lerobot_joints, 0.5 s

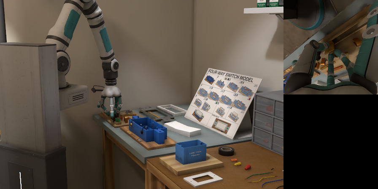R joints 6 24 133 -1 23 30, 432 -37 35, 0 0 -100, 82 -58 0, 22, tips 0 -19 146, 112 -36 129, 11 15 147, -11 16 146, -110 -36 132. Torso joints 777. Base. Camera -1103 -1153 521, 84 51 -20, 52 -86 -1
{"j1.pos": 5.6, "j2.pos": 23.6, "j3.pos": 133.1, "j4.pos": -0.5, "j5.pos": 23.2, "j6.pos": 30.1, "grip.pos": 14, "thumb_x.pos": 0.0, "thumb_y.pos": -19.3, "thumb_z.pos": 146.5, "index_x.pos": 112.4, "index_y.pos": -36.4, "index_z.pos": 129.2, "middle_x.pos": 11.2, "middle_y.pos": 14.9, "middle_z.pos": 146.8, "ring_x.pos": -10.8, "ring_y.pos": 15.6, "ring_z.pos": 146.4, "little_x.pos": -110.0, "little_y.pos": -35.5, "little_z.pos": 131.9, "t1.pos": 777.4, "forward.pos": 0.0, "left.pos": 0.0, "turn_left.pos": 0.0}

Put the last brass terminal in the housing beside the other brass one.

{"j1.pos": 5.6, "j2.pos": 23.6, "j3.pos": 133.1, "j4.pos": -0.5, "j5.pos": 23.2, "j6.pos": 30.1, "grip.pos": 0, "thumb_x.pos": 0.0, "thumb_y.pos": -14.9, "thumb_z.pos": 146.7, "index_x.pos": 112.3, "index_y.pos": -36.5, "index_z.pos": 129.8, "middle_x.pos": 8.6, "middle_y.pos": 11.6, "middle_z.pos": 146.2, "ring_x.pos": -9.0, "ring_y.pos": 12.5, "ring_z.pos": 146.8, "little_x.pos": -112.8, "little_y.pos": -36.5, "little_z.pos": 129.0, "t1.pos": 777.4, "forward.pos": -0.1, "left.pos": -0.1, "turn_left.pos": 0.0}
